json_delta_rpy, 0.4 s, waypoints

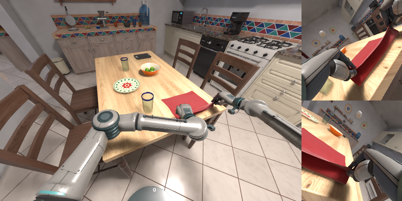R 603 -448 65, 43 11 -90, 88 19 44, 0, tips 16 43 123, 21 55 121, 4 50 124, -12 47 119, -28 50 106. L 510 -212 63, 43 -3 -90, -90 5 -43, 0, tips 15 -42 123, 21 -54 121, 4 -50 124, -12 -48 120, -27 -50 106. Camera 132 -3 539, 73 -3 -69, -4 -100 0

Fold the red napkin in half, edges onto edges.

{"right": {"position": {"x": 45.4, "y": 19.3, "z": 29.8}, "rotation": {"roll": -3.1, "pitch": 11.9, "yaw": -3.1}, "thumb": {"thumb_x": 0.7, "thumb_y": 13.8, "thumb_z": -6.4}, "index": {"index_x": -0.1, "index_y": -6.6, "index_z": -2.1}, "middle": {"middle_x": 0.4, "middle_y": -6.1, "middle_z": -3.0}, "little": {"little_x": 0.3, "little_y": 0.1, "little_z": 0.0}}, "left": {"position": {"x": 46.6, "y": 22.7, "z": 28.9}, "rotation": {"roll": 0.7, "pitch": 13.7, "yaw": 1.0}, "grip": 0.01, "thumb": {"thumb_x": 0.9, "thumb_y": -8.6, "thumb_z": -3.9}, "index": {"index_x": -0.7, "index_y": 4.0, "index_z": -1.3}, "middle": {"middle_x": 0.0, "middle_y": 4.1, "middle_z": -2.0}, "ring": {"ring_x": 0.0, "ring_y": 0.1, "ring_z": 0.0}, "little": {"little_x": -0.1, "little_y": 0.1, "little_z": 0.0}}}
